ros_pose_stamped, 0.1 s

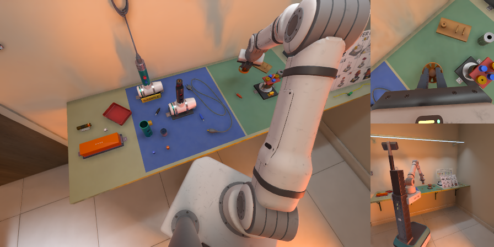R 717 201 124, 42 8 -90, 19 -98 0, 17. Base. Head 28 63. Camera -20 179 739, 40 21 -89, 47 -88 0
pose: {position: {x: 0.7170, y: 0.2007, z: 0.1242}, orientation: {x: -0.971, y: -0.092, z: -0.219, w: 0.021}}
gripper: {position: 0.0167}
base: {forward: 0.0000, left: 0.0000, turn_left: 0.000}
head: {pan: 0.484, tilt: 1.099}

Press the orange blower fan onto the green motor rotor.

pose: {position: {x: 0.7234, y: 0.1353, z: 0.1539}, orientation: {x: -0.973, y: -0.070, z: -0.219, w: 0.016}}
gripper: {position: 0.0003}
base: {forward: -0.0001, left: 0.0000, turn_left: 0.000}
